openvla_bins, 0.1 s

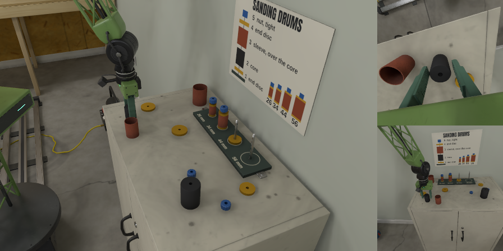R -210 -49 1117, -1 81 59, -39 -54 74, 53. Base. Camera 656, 1 -81 -59

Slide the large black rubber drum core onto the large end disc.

128 129 128 128 128 128 76 128 128 128
